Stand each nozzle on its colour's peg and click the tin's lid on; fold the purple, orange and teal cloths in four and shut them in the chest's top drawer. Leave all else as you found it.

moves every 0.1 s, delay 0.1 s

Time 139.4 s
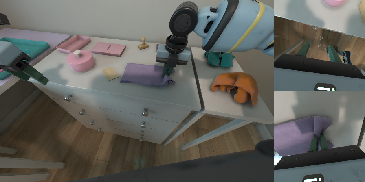C552 R532581336500600500599500484009e601529301 L418561308503599517598501480060e368530245 E492552

R494486501499501497500
R493485501499501497500
R492486501499500496500
R490487501499500495500
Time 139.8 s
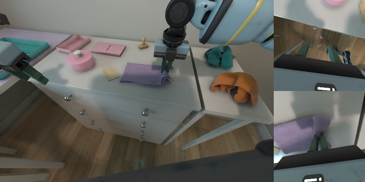C552 R530575336504600499598496483009e595525302 L418561308503599517598501480060e368530245 E492552

R489488502499500494500
R489489503499500494500
R488490502499500494500
R488492502499500494500
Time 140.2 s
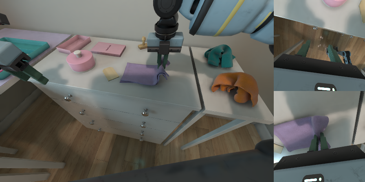C552 R525570337513599498598487483009e586522304 L418561308503599517598501480060e368530245 E492552

R487495502499500494500e476491503
R485496503499500493500e471487502
R484497503499500493500e469486501
R485499503499500493500e472491500
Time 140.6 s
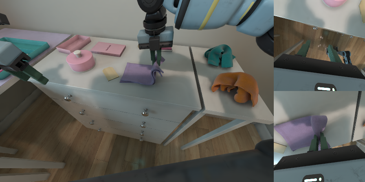C552 R519567338522597496596478483009e574517305 L418561308503599517598501480060e368530245 E492552

R486501503499500494500e472496501
R486503502499500494500e472496500
R486505502499500494500e472495498
R486506503499500494500e472499498
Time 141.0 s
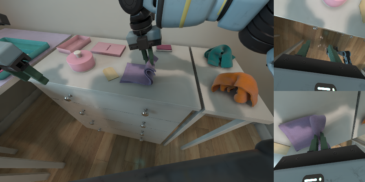C552 R513568339531595495594469484009e562515305 L418561308503599517598501480060e368530245 E492552

R486508503499500494500e471504499
R487509502499500494500
R488510502499500495500
R490509502500500497500
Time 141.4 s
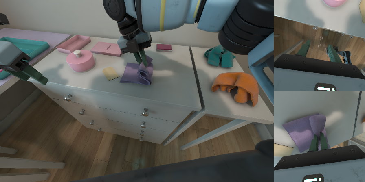C552 R507571340538592493591461484009e551517304 L418561308503599517598501480060e368530245 E492552

R492509501500500497500
R494507501
R495505501
R497503501500500499500
